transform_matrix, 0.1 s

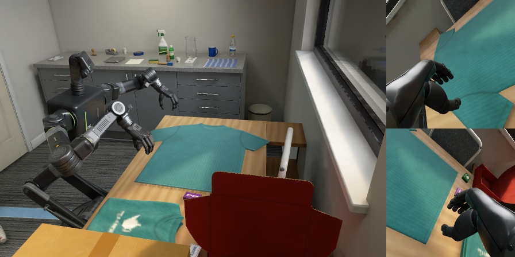R 468 -176 176, 0 0 -100, 100 0 0, 40, tips 15 21 124, 21 75 125, 4 77 125, -12 78 122, -28 81 109. L 434 286 190, 0 0 -100, -100 0 0, 48, tips 15 -16 124, 21 -79 125, 4 -80 125, -12 -81 122, -28 -83 109. Base. Camera 1013 -1281 879, -24 86 -45, 97 25 -4
right matrix: -0.001 1.000 -0.002 0.468 1.000 0.001 -0.002 -0.176 -0.002 -0.002 -1.000 0.176; gripper: 0.040; thumb: 0.015 0.021 0.124; index: 0.021 0.075 0.125; middle: 0.004 0.077 0.125; ring: -0.012 0.078 0.122; little: -0.028 0.081 0.109
left matrix: 0.003 -1.000 -0.001 0.434 -1.000 -0.003 0.000 0.286 0.000 0.001 -1.000 0.190; gripper: 0.048; thumb: 0.015 -0.016 0.124; index: 0.021 -0.079 0.125; middle: 0.004 -0.080 0.125; ring: -0.012 -0.081 0.122; little: -0.028 -0.083 0.109
base: 0.000 0.000 0.000

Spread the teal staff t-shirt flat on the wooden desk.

right matrix: 0.000 1.000 -0.003 0.462 1.000 0.000 0.000 -0.179 0.000 -0.003 -1.000 0.141; gripper: 0.045; thumb: 0.015 0.017 0.124; index: 0.021 0.077 0.125; little: -0.027 0.079 0.110
left matrix: 0.008 -1.000 -0.002 0.417 -1.000 -0.008 0.000 0.295 0.000 0.002 -1.000 0.152; gripper: 0.052; thumb: 0.015 -0.013 0.124; index: 0.021 -0.081 0.125; ring: -0.012 -0.080 0.122
